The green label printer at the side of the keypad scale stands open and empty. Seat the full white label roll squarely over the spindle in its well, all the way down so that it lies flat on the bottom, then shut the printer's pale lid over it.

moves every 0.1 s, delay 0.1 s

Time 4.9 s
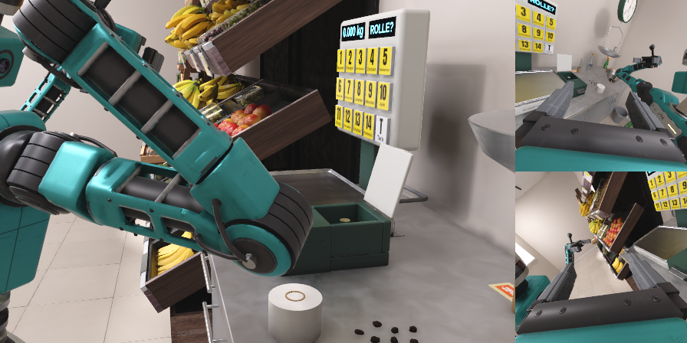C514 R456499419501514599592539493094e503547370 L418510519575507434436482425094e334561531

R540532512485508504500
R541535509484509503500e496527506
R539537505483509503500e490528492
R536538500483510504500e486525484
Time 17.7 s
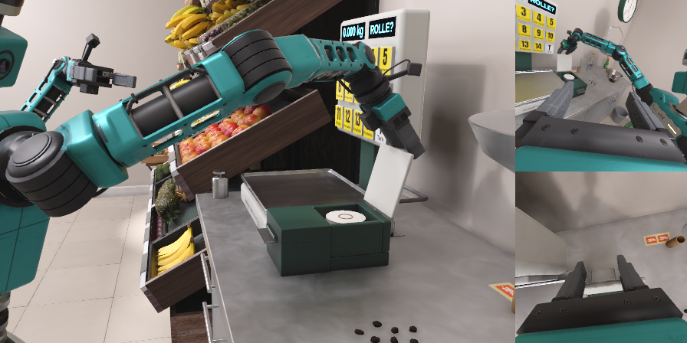C514 R578546476558581512520500402056e499503413 L418510519575507434436482425094e334561531

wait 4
R500500501501500500493
R500500501501500500504
hold
hold
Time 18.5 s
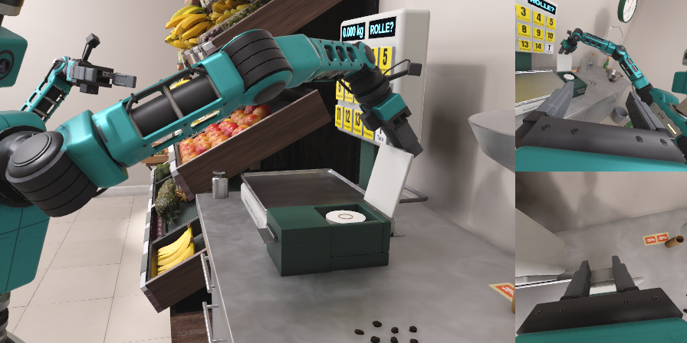C514 R578546475558581511520500402040e499503412 L418510519575507434436482425094e334561531

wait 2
R493498501
R484495500501499502500
R473494498500499503500e499491482
R465495496500499504500
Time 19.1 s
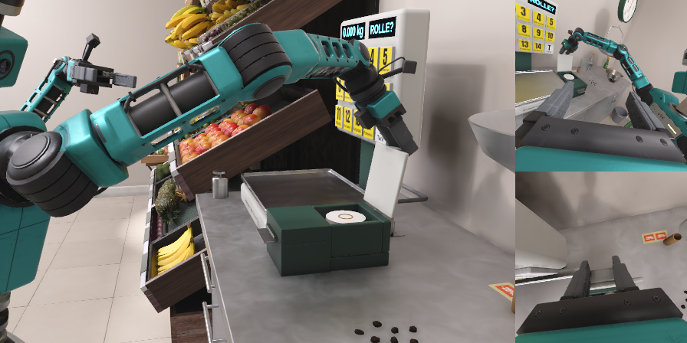C514 R572544474557581510520499402040e498500408 L418510519575507434436482425094e334561531

R459500495501499505500
R455505494500499505500
R455513494500498505500
R457519494500498505500
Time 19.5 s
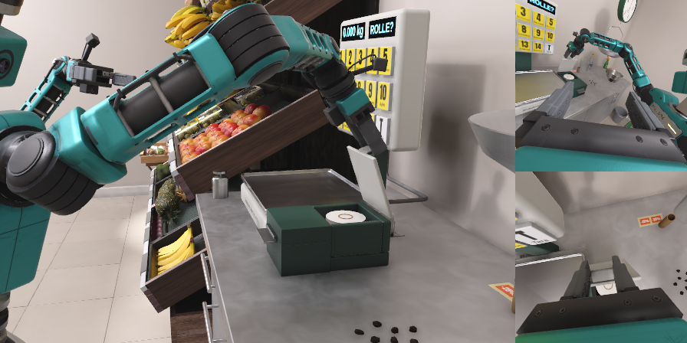C514 R554545471553584510519500402040e497495397 L418510519575507434436482425094e334561531

R461526495500499505500
R466530495500499505500
R472534496500499505500e505509491
R478534498500499504500
